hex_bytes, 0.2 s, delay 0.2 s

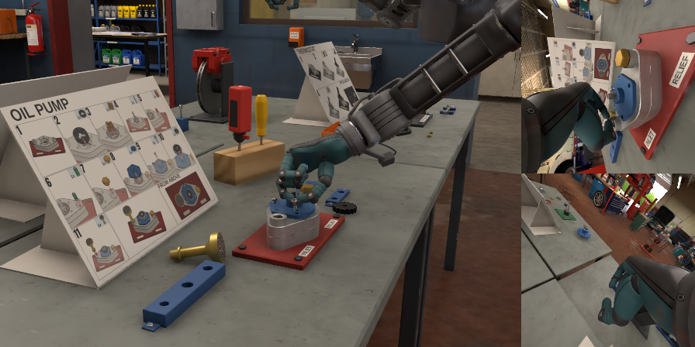R 71 30 1884, -1 100 1, -100 -1 4, 13, tips 17 27 107, 17 67 108, 6 43 74, -10 41 66. L 56 330 922, -42 67 -61, 82 0 -57, 0, tips 18 -35 107, 19 -56 109, 6 -43 68, -10 -41 61. Base. Camera 417, 0 29 96, 100 -1 0

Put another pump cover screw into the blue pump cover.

800800800800800800DE980080080080080080080080080080080080080B802809800800800FFF800800800800800800800800800800800800800800800
